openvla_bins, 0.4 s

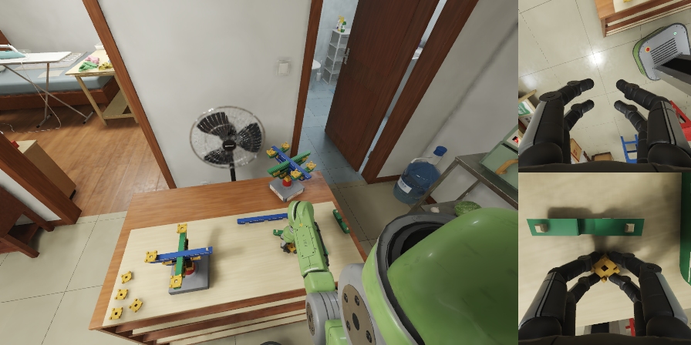R 139 315 875, -1 71 70, 100 7 -6, 11, tips 18 -13 146, 18 14 147, -18 13 147, -18 -14 147. L -577 471 431, 0 71 70, 99 10 -10, 31, tips 18 24 146, 18 -23 146, -18 -24 147, -18 24 146. Base. Head -25 45. Camera 1684, 0 -71 -70

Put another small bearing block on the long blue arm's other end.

128 128 128 128 128 128 0 128 131 127 128 124 126 128 124 126 128 131 126 128 128 128 128 128 128 64 128 128 128 128 128 128 128 128 128 128 128 128 128 128 128 128 128
